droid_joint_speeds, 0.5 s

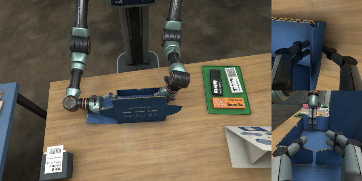R joints 41 10 41 89 -96 -15, 608 -104 86, 1 99 -14, 99 1 11, 44, tips 0 -31 146, 12 30 146, -12 30 147. L joints 36 -9 75 8 -111 -82, 585 114 35, 0 -25 -97, -1 97 -25, 26, tips 0 20 144, 12 -23 146, -12 -23 146. Torso joints 661. Base. Camera 952 7 922, -44 -3 -90, 5 100 -5

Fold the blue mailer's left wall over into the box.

[0.00, 0.00, 0.01, 0.00, 0.00, 0.00, 0.67, 0.000, 0.000, 0.000, 0.000, 0.000, 0.000, 0.000, 0.000, 0.000, 0.00, -0.04, -0.01, -0.13, 0.00, -0.03, 0.80, 0.000, 0.004, 0.004, 0.000, -0.002, 0.002, 0.000, -0.003, 0.003, 0.000, 0.000, 0.000, 0.000]
